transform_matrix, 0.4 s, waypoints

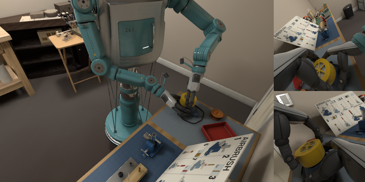R 453 148 33, 33 85 -41, 93 -36 0, 84, tips 16 -2 125, 22 94 126, 5 99 126. L 453 150 86, -1 0 -100, -78 62 1, 86, tips 15 4 124, 21 -97 125, 4 -97 125. Base. Camera 900 -332 656, -69 30 -66, 38 92 2
right matrix: 0.146 0.932 0.332 0.453 0.385 -0.363 0.849 0.148 0.912 0.004 -0.411 0.033; gripper: 0.084; thumb: 0.016 -0.002 0.125; index: 0.022 0.094 0.126; middle: 0.005 0.099 0.126
left matrix: -0.620 -0.784 -0.013 0.453 -0.784 0.620 0.005 0.150 0.005 0.013 -1.000 0.086; gripper: 0.086; thumb: 0.015 0.004 0.124; index: 0.021 -0.097 0.125; middle: 0.004 -0.097 0.125
base: 0.000 0.000 0.000

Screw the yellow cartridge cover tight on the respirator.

right matrix: 0.147 0.932 0.331 0.453 0.388 -0.362 0.848 0.148 0.910 0.003 -0.415 0.030; gripper: 0.069; thumb: 0.014 0.029 0.125; index: 0.020 0.074 0.127; middle: 0.005 0.086 0.126
left matrix: 0.197 -0.980 -0.008 0.455 -0.980 -0.197 0.002 0.151 -0.004 0.008 -1.000 0.086; index: 0.021 -0.097 0.126
